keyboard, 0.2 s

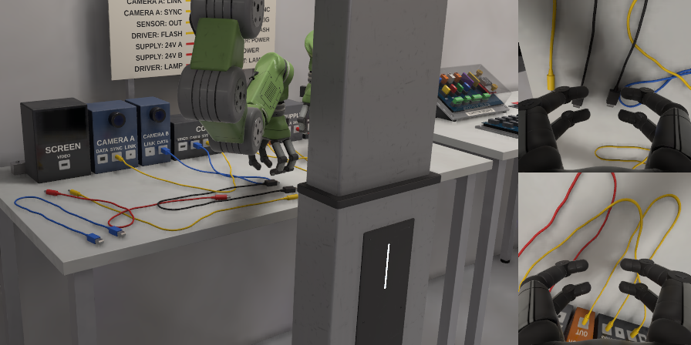R 173 476 1873, -1 100 0, -48 0 -88, 40, tips 18 -28 131, 18 28 130, -18 28 131, -18 -28 131. L 42 509 1604, 0 100 0, -64 0 77, 40, tips 18 28 130, 18 -28 130, -18 -28 131, -18 28 130. Base. Camera 551, 1 30 95, 100 -2 0

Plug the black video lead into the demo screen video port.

-
